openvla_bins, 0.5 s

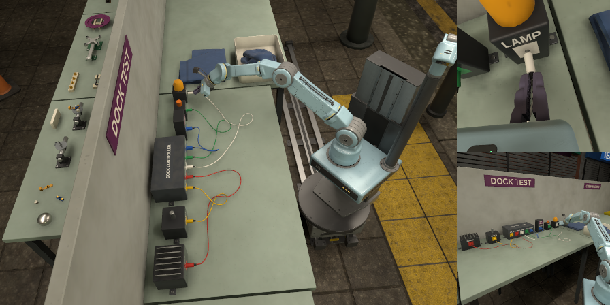R -174 -326 1886, -76 42 49, 0 -77 64, 5. Base. Camera 1297, -5 -63 -77

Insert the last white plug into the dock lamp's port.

121 129 127 129 127 129 0 128 128 128
